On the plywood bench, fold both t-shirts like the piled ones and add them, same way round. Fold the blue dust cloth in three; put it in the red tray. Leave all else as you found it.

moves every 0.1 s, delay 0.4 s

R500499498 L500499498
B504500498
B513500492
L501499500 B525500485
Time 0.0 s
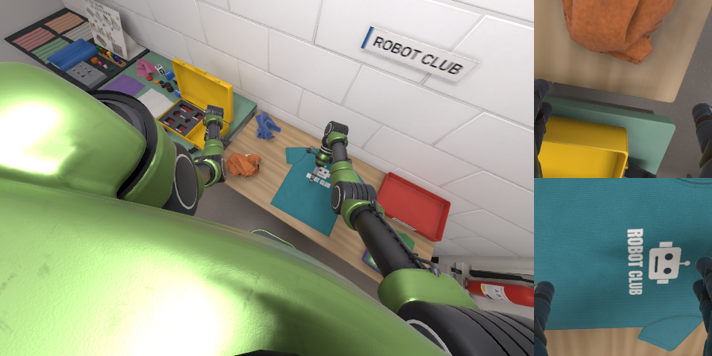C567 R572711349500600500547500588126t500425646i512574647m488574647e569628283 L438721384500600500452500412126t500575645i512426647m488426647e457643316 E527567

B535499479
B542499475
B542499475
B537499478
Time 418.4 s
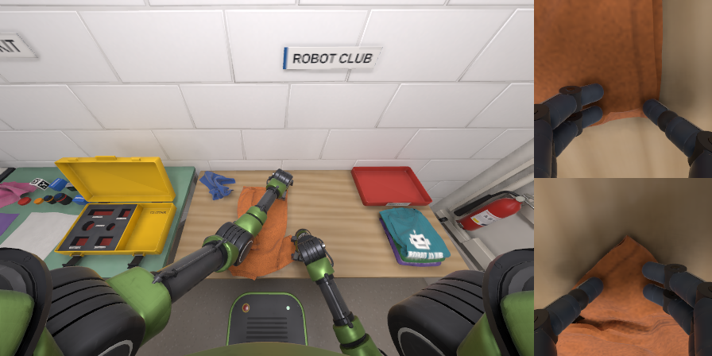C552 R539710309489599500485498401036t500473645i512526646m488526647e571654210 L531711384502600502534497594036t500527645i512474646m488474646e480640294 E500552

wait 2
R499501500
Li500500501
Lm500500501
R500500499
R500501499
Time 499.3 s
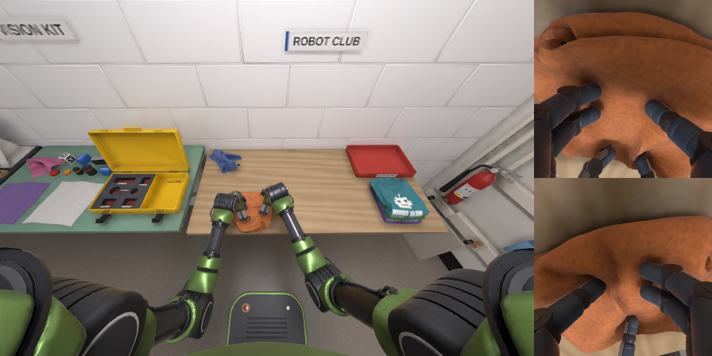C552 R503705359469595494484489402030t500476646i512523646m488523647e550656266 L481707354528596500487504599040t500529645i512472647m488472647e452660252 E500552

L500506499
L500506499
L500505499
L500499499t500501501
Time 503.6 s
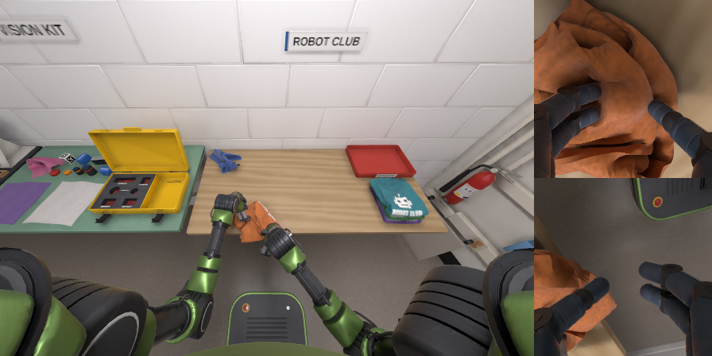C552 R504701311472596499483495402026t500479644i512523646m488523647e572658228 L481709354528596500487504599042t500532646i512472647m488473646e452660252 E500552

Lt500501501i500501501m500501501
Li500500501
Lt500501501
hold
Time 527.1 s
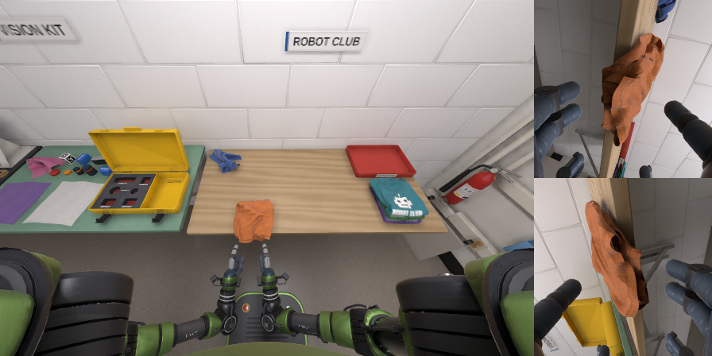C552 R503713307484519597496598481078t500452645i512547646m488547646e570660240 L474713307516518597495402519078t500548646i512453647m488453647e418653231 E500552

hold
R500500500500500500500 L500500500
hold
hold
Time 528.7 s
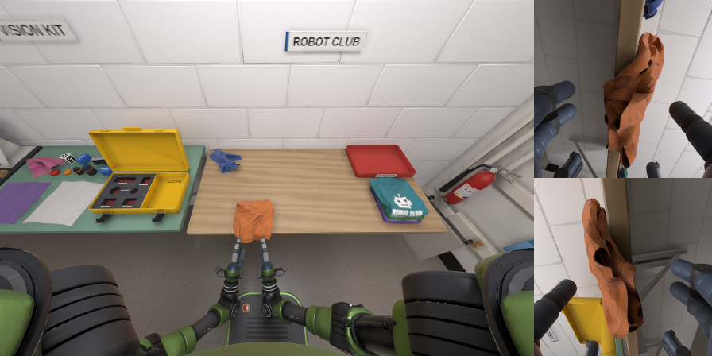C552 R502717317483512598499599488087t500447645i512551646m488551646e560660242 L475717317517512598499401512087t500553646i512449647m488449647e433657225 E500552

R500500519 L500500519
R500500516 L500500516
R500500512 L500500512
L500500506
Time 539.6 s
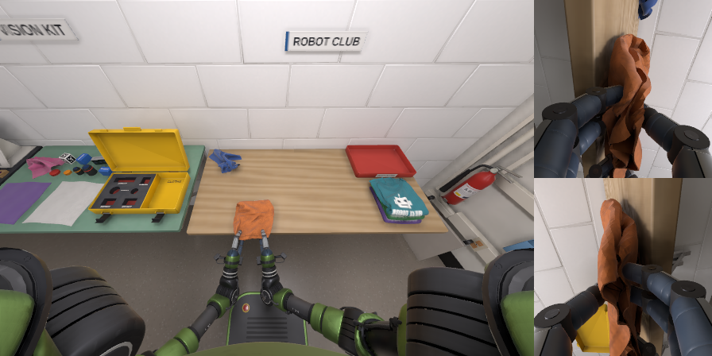C552 R502705326484518597499598481002t500488647i512508648m488507647e571659236 L475705326516518597499402518000t500509646i512494647m488494648e432654215 E500552

R503469509486502499500 L503469509486498500500
R503469510486502499500 L504469510486498500500
R504468511486502499500 L504468511486498500500
R504468512486502499500 L504468512486498501500
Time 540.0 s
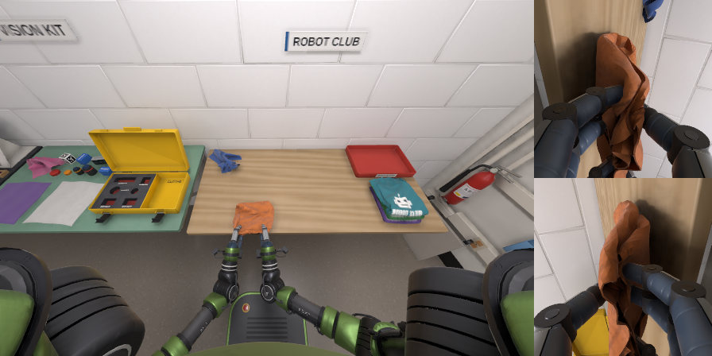C552 R503696328486531594500595469002t500489647i512508648m488507647e577658232 L475696328514530594500405531000t500509646i512494647m488494648e427651210 E500552

R503468514486503499500 L504468513486497501500
R503469515486503500500 L504469514486497500500
R503469516486503500500 L505469515486497500500
R504469516486502500500 L505469516486498499500
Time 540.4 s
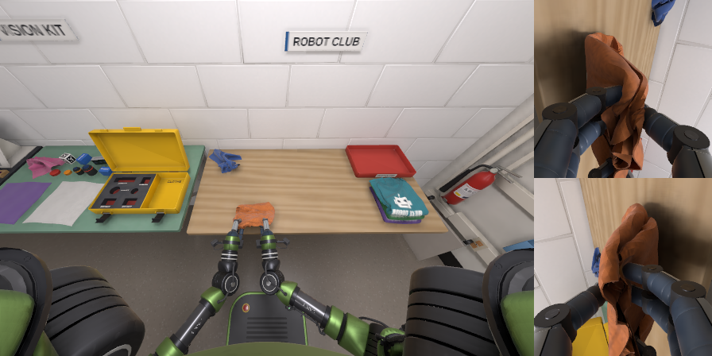C552 R504685332489548587500587451002t500489647i512508648m488507647e581657228 L477685332511548587499412548000t500509646i512494647m488494648e425649207 E500552

R505468516486502500500 L506468517486498499500
R505468517487502501500 L506469517486498499500
R505469517487502501500 L506469517486499498500
R505470518487502502500 L507470517486499498500
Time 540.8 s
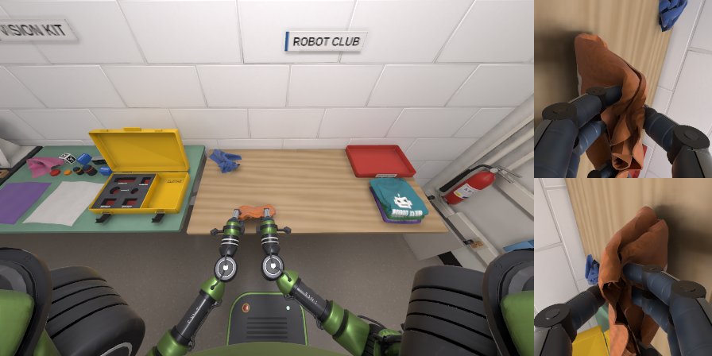C552 R505677337491560579498580439002t500489647i512508648m488507647e578657228 L478677336508559580498420560000t500509646i512494647m488494648e427650208 E500552

R506470519487501502500 L507471518486499498500
R507470519487501502500 L508471518487499498500
R507470519488501502500 L508471518487499498500
R508470517488501502500 L508470517488499497500
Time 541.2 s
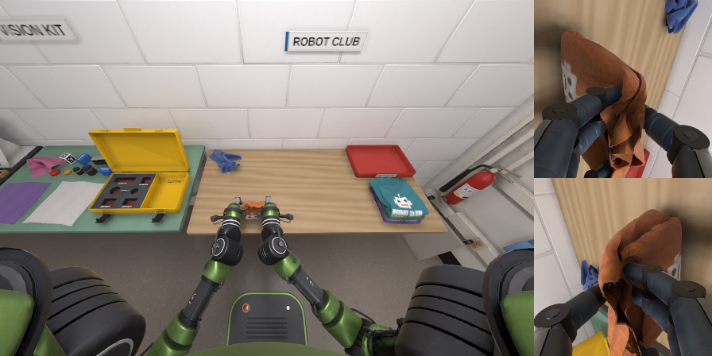C552 R507666343492573568495568427001t500489646i512508648m488507647e569659233 L480665343508572569494432573000t500509646i512494647m488494648e436655218 E500552

R508469516488501502500 L508469516488499497500
R509468513488501502500 L509468513488499497500
R510467510489501502500 L510468511488499497500
R511467508489501503500 L511467508489499497500
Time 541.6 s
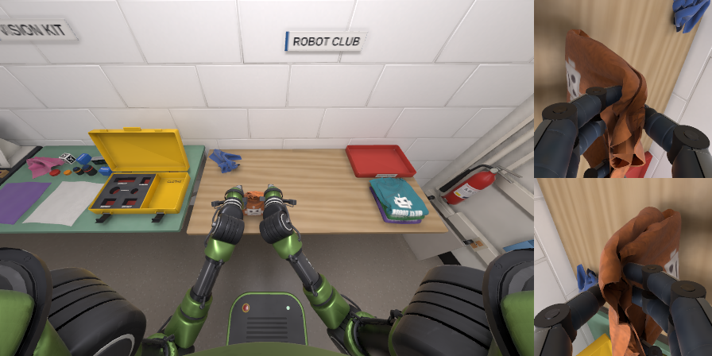C552 R509658348491581558492558419001t500490646i512508648m488507647e563660239 L482658348508580559492442581000t500509646i512494647m488494648e442659229 E500552

R513468507490501503500 L512467507490499497500
R514468505490501503500 L513467504490499496500
R515469501491502503500 L514469501491499496500
R513474498492502503500 L513474498492499496500
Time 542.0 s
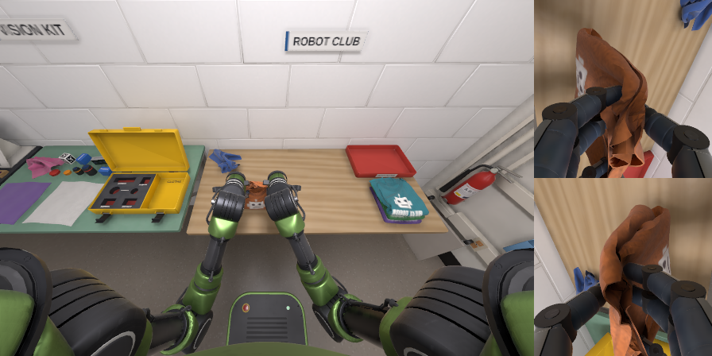C552 R512648352489588547490546412001t500490646i512508648m488507648e554659251 L485648352511587547489454588000t500509646i512494647m488494648e451660246 E500552

R511481496495501503500 L511481496
R507489496497501502500 L507489496497499498500
L503494496
hold
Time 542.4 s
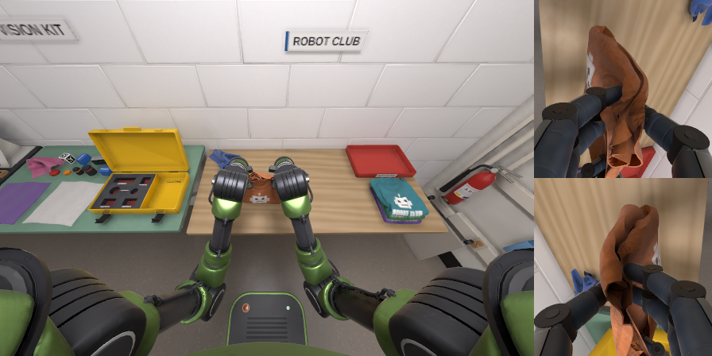C552 R517638354486592537487536408001t500490646i512508648m488507648e549657263 L489637353514592538486464592000t500509646i512494647m488494648e459658262 E500552

hold
hold
hold
hold
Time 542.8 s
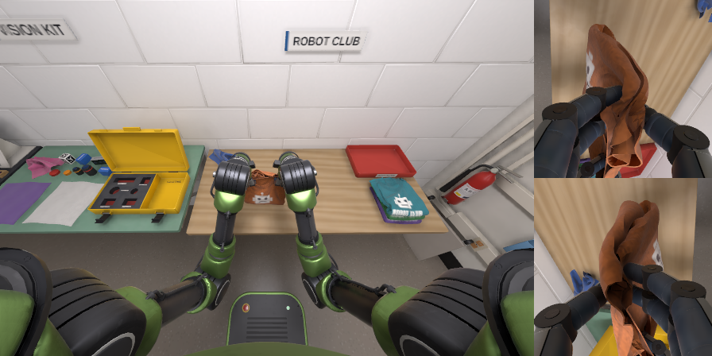C552 R519634353484593534485532406000t500490646i512508648m488507648e548655268 L491634352515593535485468593000t500509646i512494647m488494648e462656269 E500552

hold
hold
hold
hold
hold
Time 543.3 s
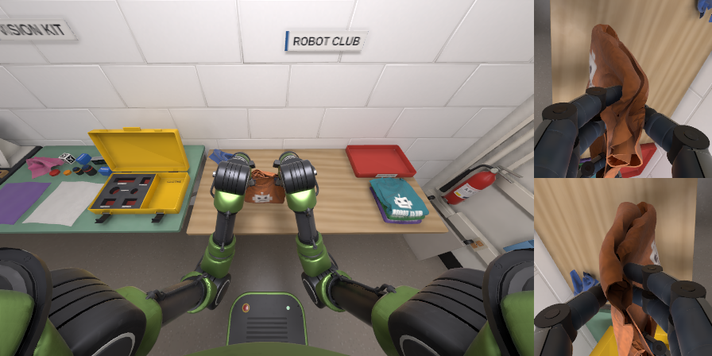C552 R519634353484593534485532406000t500490646i512508648m488507648e548655268 L491634352515593534485468593000t500509646i512494647m488494648e462656269 E500552

hold
hold
hold
B500499500
B501494500
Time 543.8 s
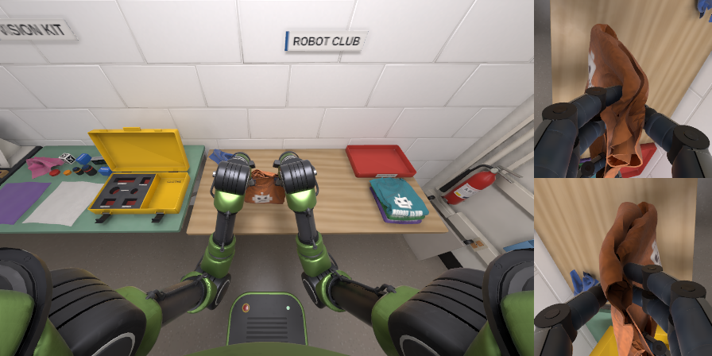C552 R519634353484593534485532406000t500490646i512508648m488507648e548655268 L491634352515593535485468593000t500509646i512494647m488494648e462656269 E500552

B501488500
B502481500
B502474500
L504499499 B503467500
B504462500
B505456500
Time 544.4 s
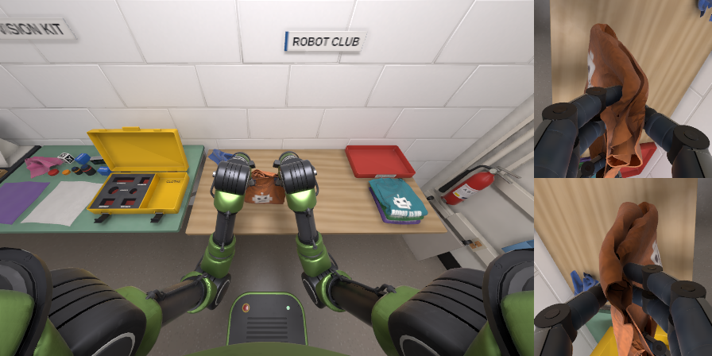C552 R519634353485593534485532406000t500490646i512508648m488507648e549655268 L492634352516593535485468593000t500509646i512494647m488494648e464656269 E500552

B505451500
B505446500
B506442499
B506438499
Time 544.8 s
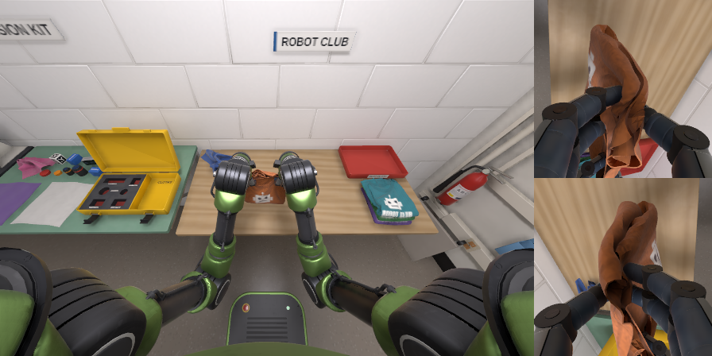C552 R519634353484593534485532406000t500490646i512508648m488507648e551655269 L492634353515593535485468593000t500509646i512494647m488494648e465656269 E500552

B507434500
B507431500
B507429500
B507428500
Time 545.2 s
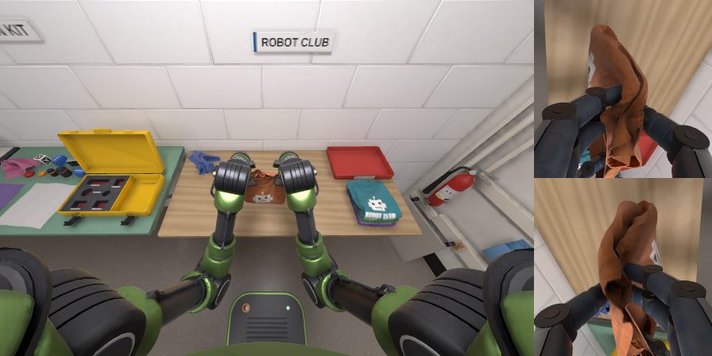C552 R519634353485593534485532406000t500490646i512508648m488507648e548655268 L492634353515593535485468593000t500509646i512494647m488494648e463656269 E500552

B508426500
B508425500
B507426500
B507427499
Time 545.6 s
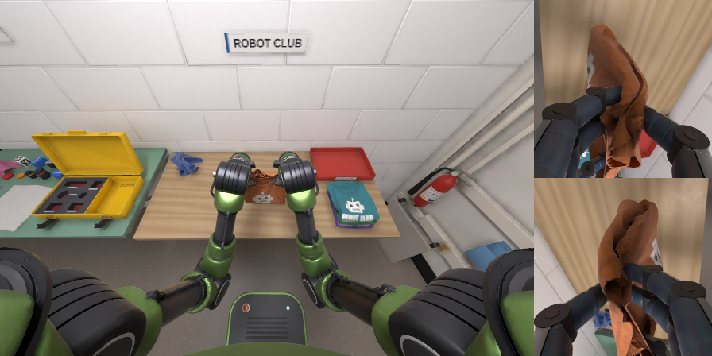C552 R519634353484593534485532406000t500490646i512508648m488507648e548655268 L492634352515593534485468593000t500509646i512494647m488494648e463656269 E500552

B507428499
B507430500
B507433500
B507436500
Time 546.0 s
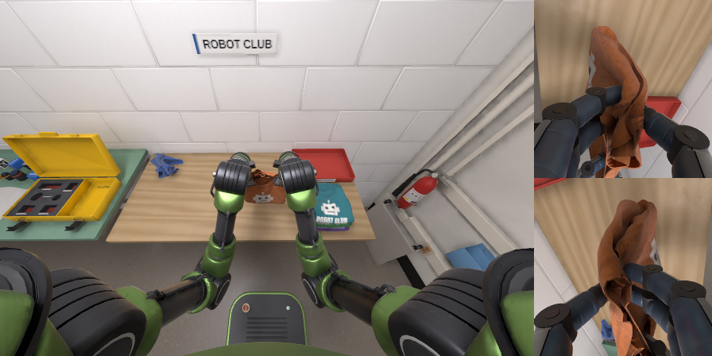C552 R519634353484593534485532406000t500490646i512508648m488507648e551655268 L491634352515593534485468593000t500509646i512494647m488494648e466656269 E500552

B506439500
B505443500
B505448500
B505453500
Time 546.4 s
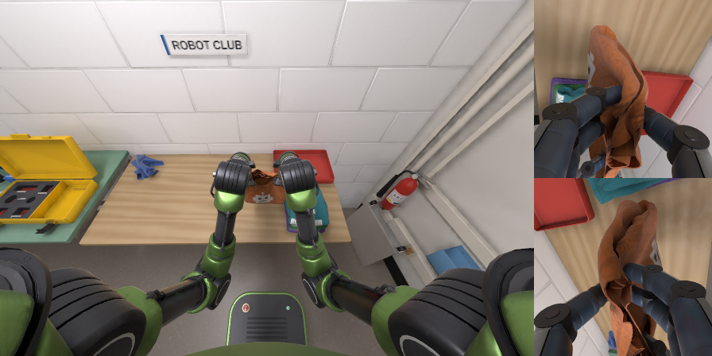C552 R519634353484593534485532406000t500490646i512508648m488507648e547655268 L491634352515593535485468593000t500509646i512494647m488494648e462656269 E500552

B504459499
B504464499
B503471500
B502477501
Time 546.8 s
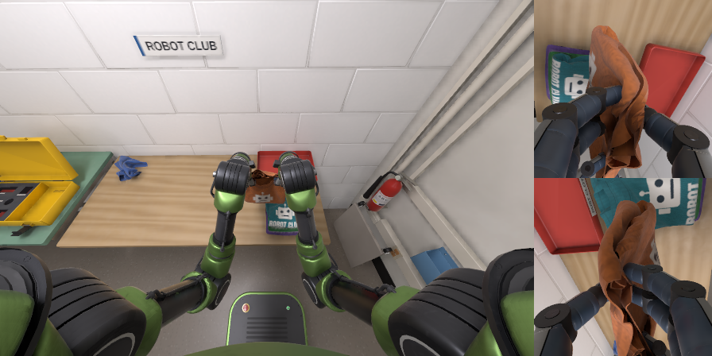C552 R519634353484593534485532406000t500490646i512508648m488507648e547655268 L491634352515593535485468593000t500509646i512494647m488494648e462656269 E500552

B501484500
B501490500
hold
hold
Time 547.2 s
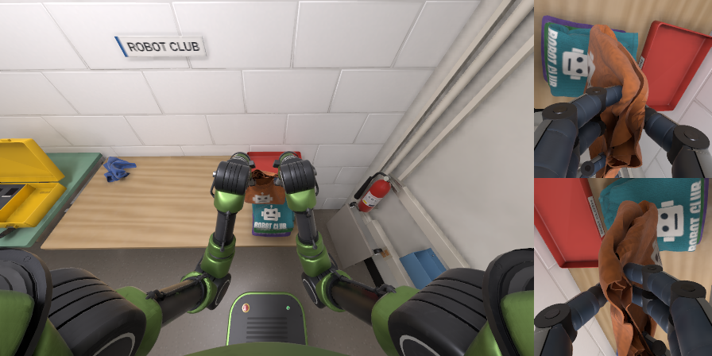C552 R519634353484593534485532406000t500490646i512508648m488507648e547655268 L491634352515593535485468593000t500509646i512494647m488494648e462656269 E500552

hold
hold
hold
hold
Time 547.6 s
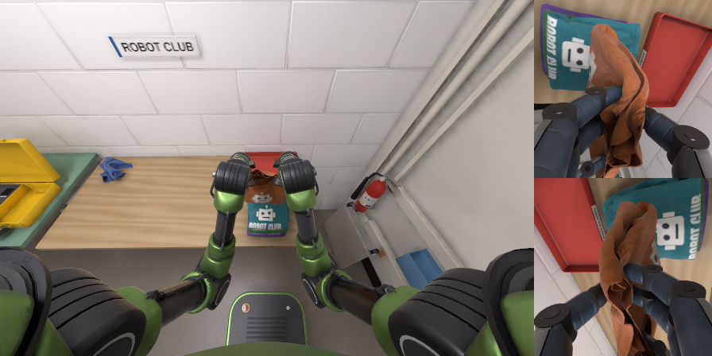C552 R519634353484593534485532406000t500490646i512508648m488507648e547655268 L491634352515593535485468593000t500509646i512494647m488494648e462656269 E500552

hold
hold
hold
hold
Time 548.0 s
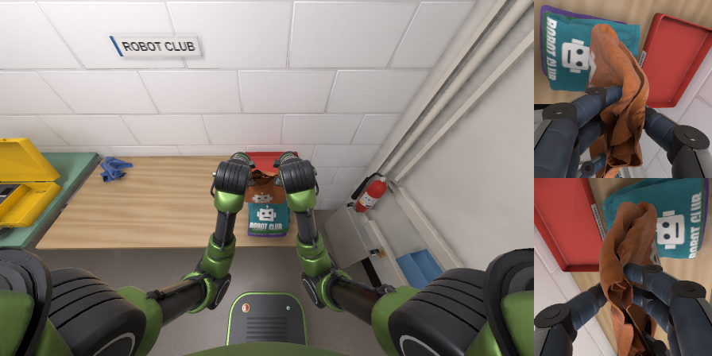C552 R519634353484593534485532406000t500490646i512508648m488507648e548655268 L492634352515593535485468593000t500509646i512494647m488494648e463656269 E500552

hold
R501500495 L501500495499500500500
R502500490499500500500 L502500490
R502501484497499500500 L503501484497500500500
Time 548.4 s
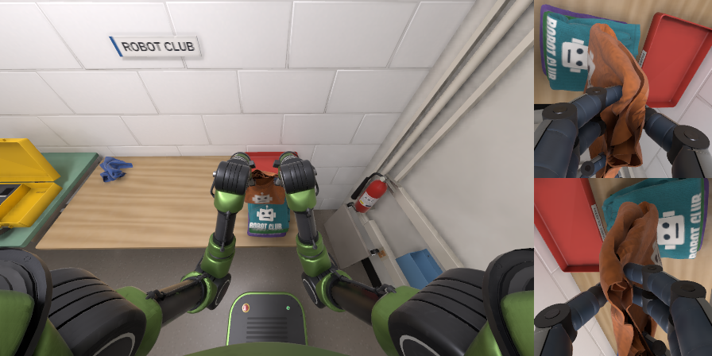C552 R519634353484593534485532406000t500490646i512508648m488507648e548655268 L491634352515593535485468593000t500509646i512494647m488494648e462656269 E500552

R503502480496499500500 L503502480497500500500
R503503477496499500500 L503504478496500500500
R503504476496499499500 L503505477495500500500
R503505476495499499500 L504505476495501500500
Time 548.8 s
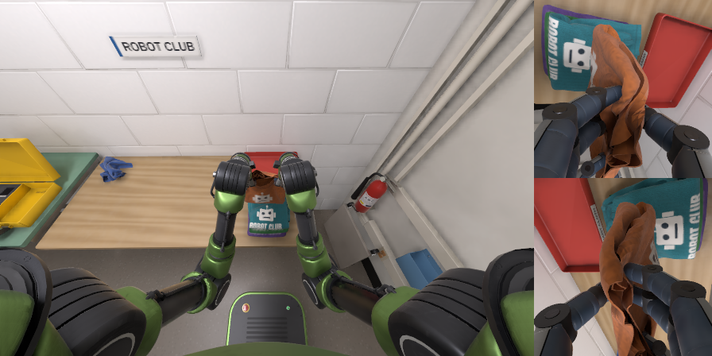C552 R519634352484593534485532406000t500490646i512508648m488507648e548655267 L492634351515593534485468594000t500509646i512494647m488494648e462656268 E500552

R503505477495499499500 L504505476495501500500
R503505477495500500500 L504506477495501500500
R503506477495500500500 L503506477495500500500
R504507477495500500500 L503507477495500500500
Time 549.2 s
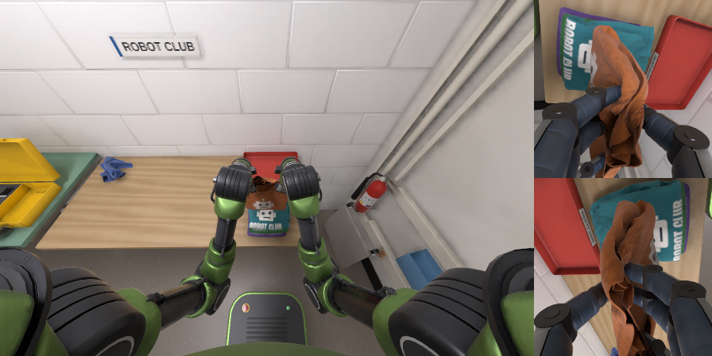C552 R520636344484594529486527405000t500490646i512509648m488507648e549657264 L493635344515594529485473595000t500509646i512494647m488494648e462657265 E500552

R504507477495499500500 L503507477495500500500
R503509478495499500500 L503509478495501500500
R502511480495499500500 L502511480495501500500
R501515484496500500500 L502515484495500500500
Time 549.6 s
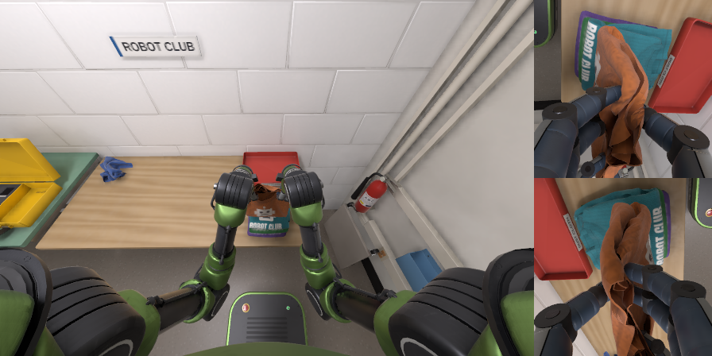C552 R521637338484596525486523404000t500491646i512509648m488507648e550657261 L494637337515596525486477596000t500508646i512494647m488494648e462657263 E500552

R501518489496500500500 L501518489496500500500
R501517494 L500517494
R501514497 L500514497
R500508498 L500508498
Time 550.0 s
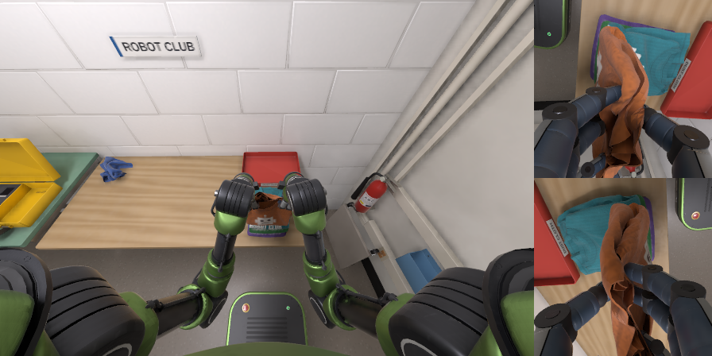C552 R522640331484597519487517402000t500491646i512509648m488507648e552658257 L494640331515597519486483597000t500508646i512494647m488494648e460658259 E500552

hold
hold
hold
hold
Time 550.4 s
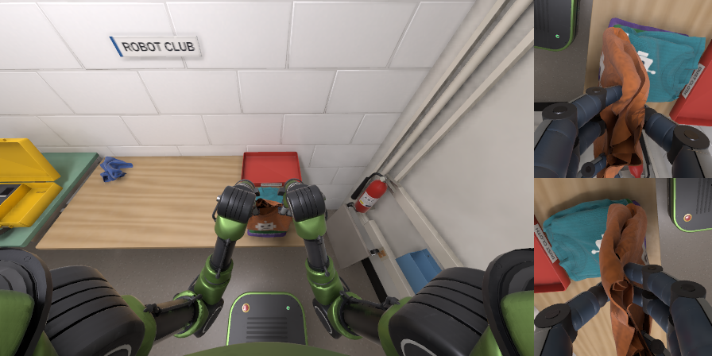C552 R522646328484597516487514402000t500491646i512509648m488507648e555659252 L495646328515598516486486598000t500508646i512494647m488494648e457659255 E500552

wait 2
R500503503498500500500 L499503503498500500500
R500507507496500499500 L499507507496500500500
R499512513494500499500 L498513513494501500500
R499516518493499499500 L498516517493501500500
R499517521492499500500 L498517521492501499500
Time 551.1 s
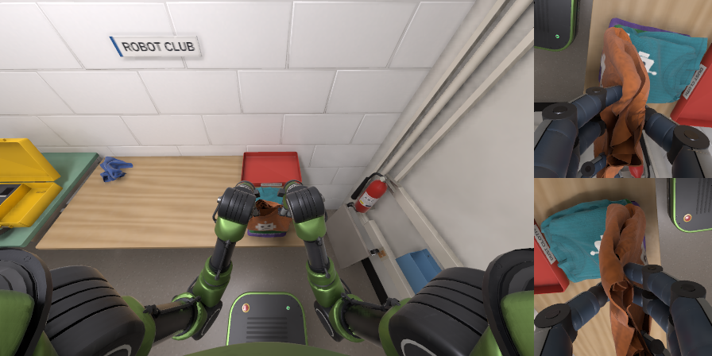C552 R522647328484597516487514402000t500491646i512509648m488507648e555659251 L495647328515598516486486598000t500508646i512494647m488494648e457659254 E500552

R499517522491499500500 L499517522491500499500
R499516523491499500500 L499516523491500500500
R499515523491499500500 L499515524491501500500
R500515524491500500500 L500515524491501500500
